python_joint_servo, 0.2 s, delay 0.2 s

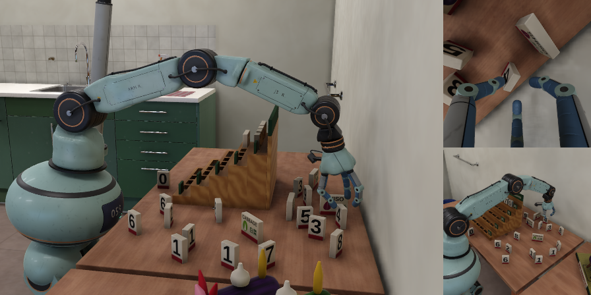R joints 2 57 49 7 51 -21, 726 -3 899, 26 8 -96, 92 26 27, 48, tips 0 -32 147, 28 16 146, -28 16 147. Torso joints 275. Base. Camera 613 -1229 1333, -18 96 -24, 98 18 0
arm.servo_j([0.034, 0.991, 0.857, 0.118, 0.894, -0.375])
arm.gripper.move(0.048)
arm.move_thumb(0.000, -0.032, 0.147)
arm.move_index(0.028, 0.016, 0.146)
arm.move_middle(-0.028, 0.016, 0.147)
torso.move(0.275)
base.move(0.000, 0.000, 0.000)

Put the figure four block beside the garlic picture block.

arm.servo_j([0.035, 1.026, 0.869, 0.123, 0.848, -0.382])
arm.gripper.move(0.049)
arm.move_middle(-0.028, 0.016, 0.146)
